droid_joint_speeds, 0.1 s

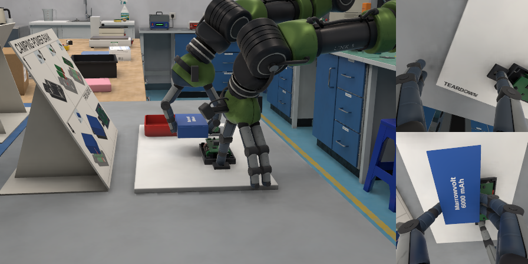R joints -43 14 72 -27 -55 -136, 491 109 893, 0 0 -100, -99 -14 0, 58, tips 0 -40 145, 12 35 146, -12 35 146. L joints 18 -11 94 38 -78 93, 396 260 851, -1 3 -100, 47 -88 -3, 126, tips 0 75 146, 12 -74 147, -12 -74 147. Torso joints 789. Base. Camera 432 1154 1149, 5 -97 -25, -100 -5 1

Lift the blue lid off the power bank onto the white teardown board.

[0.33, 0.17, -0.41, 0.14, 0.35, -0.27, 0.66, 0.000, 0.000, 0.000, 0.000, 0.000, 0.000, 0.000, 0.000, 0.000, 0.00, 0.00, 0.00, 0.00, 0.00, 0.00, 0.00, 0.000, 0.000, 0.000, 0.000, 0.000, 0.000, 0.000, 0.000, 0.000, 0.000, 0.000, 0.000, 0.00]
